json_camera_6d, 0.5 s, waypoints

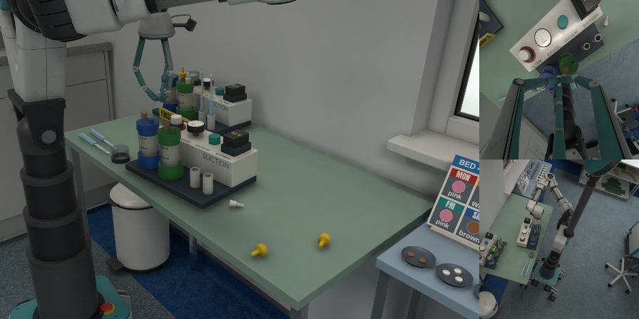R -196 -156 1157, -2 90 43, -31 41 -86, 5, tips 0 -9 199, 7 4 200, -8 5 199. Base. Camera 1394, 3 -90 -44
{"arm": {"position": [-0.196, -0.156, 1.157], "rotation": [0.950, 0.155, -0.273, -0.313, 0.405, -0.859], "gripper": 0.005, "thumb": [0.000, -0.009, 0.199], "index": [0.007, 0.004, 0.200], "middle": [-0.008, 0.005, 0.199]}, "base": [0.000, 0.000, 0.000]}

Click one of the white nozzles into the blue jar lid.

{"arm": {"position": [-0.224, -0.137, 1.189], "rotation": [0.971, 0.129, -0.200, -0.236, 0.418, -0.877], "gripper": 0.000, "thumb": [0.000, 0.002, 0.195], "index": [-0.008, -0.005, 0.194], "middle": [0.005, -0.003, 0.193]}, "base": [0.000, 0.001, 0.000]}
